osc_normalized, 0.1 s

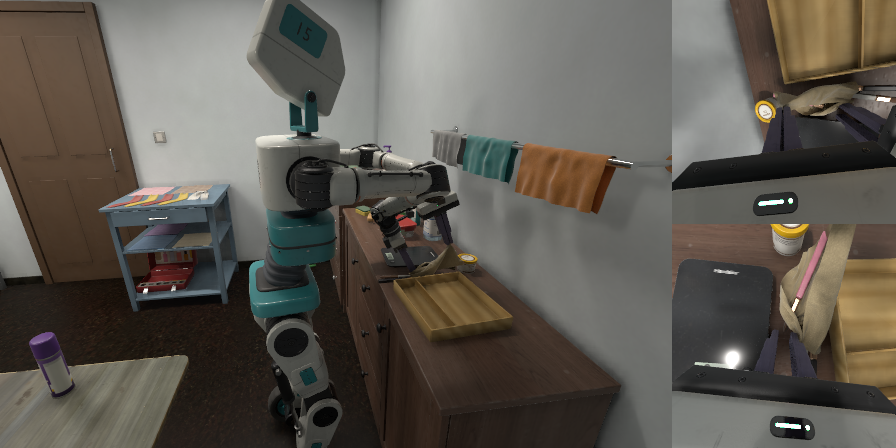R 451 12 19, 45 -13 -88, -27 -96 0, 21. L 548 -47 146, 37 -4 -93, -92 12 -37, 2. Base. Camera -86 -929 588, 24 91 -35, 97 -26 -2

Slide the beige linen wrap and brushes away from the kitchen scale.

[0.010, -0.002, 0.000, 0.000, -0.008, -0.011, 0.67, 0.000, 0.000, 0.000, 0.000, 0.000, 0.000, 0.99, 0.000, 0.000, 0.000]
